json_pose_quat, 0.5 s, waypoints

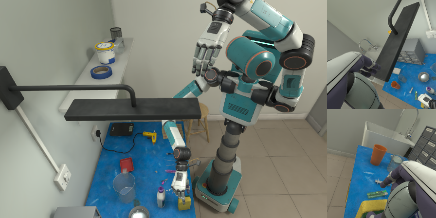R 553 -36 122, 10 36 -93, 96 20 18, 32, tips 15 13 122, 16 82 123, 6 36 87, -9 31 78, -19 32 70. L 444 -82 811, 0 0 -100, -100 0 0, 93, tips 15 10 122, 21 -103 119, 4 -105 123, -13 -106 119, -28 -102 98. Camera 1004 165 1108, -62 -46 -63, -59 81 -1
{"right": {"position": [0.553, -0.036, 0.122], "rotation": [0.075, -0.607, -0.771, -0.176], "gripper": 0.032, "thumb": [0.015, 0.013, 0.122], "index": [0.016, 0.082, 0.123], "middle": [0.006, 0.036, 0.087], "ring": [-0.009, 0.031, 0.078], "little": [-0.019, 0.032, 0.070]}, "left": {"position": [0.444, -0.082, 0.811], "rotation": [0.000, 0.707, -0.707, 0.000], "gripper": 0.093, "thumb": [0.015, 0.010, 0.122], "index": [0.021, -0.103, 0.119], "middle": [0.004, -0.105, 0.123], "ring": [-0.013, -0.106, 0.119], "little": [-0.028, -0.102, 0.098]}}

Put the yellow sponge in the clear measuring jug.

{"right": {"position": [0.553, -0.036, 0.123], "rotation": [0.020, -0.444, -0.894, -0.051], "gripper": 0.029, "thumb": [0.015, 0.014, 0.122], "index": [0.015, 0.081, 0.123], "little": [-0.018, 0.032, 0.070]}}
